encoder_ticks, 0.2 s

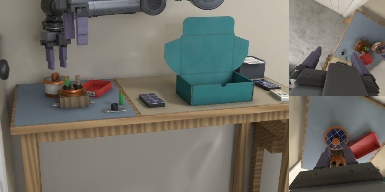R joints 22 4 16 72 -33 -94 -91, 543 -333 114, 0 0 -100, -95 -30 0, 40. L joints 37 -16 -22 68 6 -108 21, 576 -11 265, 0 0 -100, 0 -100 0, 94. Torso joints 772. Base. Camera 928 1044 453, -45 -84 -31, -88 47 1
2295,2092,2226,2863,1678,979,1013,40,2473,1871,1793,2819,2120,820,2286,94,772,0,0,2048

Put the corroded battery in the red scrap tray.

2271,2064,2195,2915,1727,949,1098,23,2473,1871,1793,2820,2120,821,2286,94,772,0,0,2048
